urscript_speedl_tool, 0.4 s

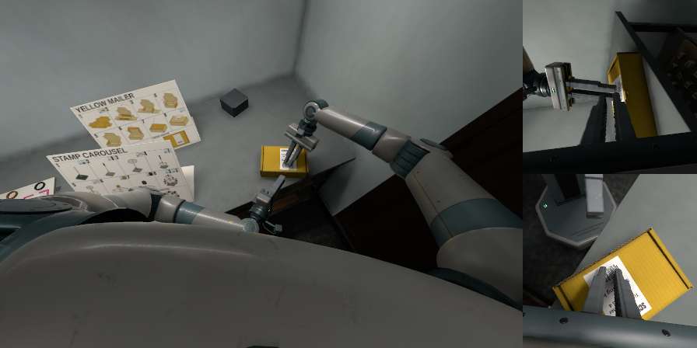R 121 717 416, -28 91 -30, -74 0 68, 14. L 83 689 316, 50 23 83, -1 97 -26, 12. Base. Camera 803, 0 89 45, 100 0 0

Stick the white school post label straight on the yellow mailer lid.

speedl(in_tool([-0.005, -0.001, 0.009, 0.00, 0.00, 0.00]), a=5) # right
rq_move(226) # right
speedl(in_tool([0.000, 0.000, 0.000, 0.00, 0.00, 0.00]), a=5) # left
rq_move(231) # left
set_base([0.000, 0.000, 0.000])
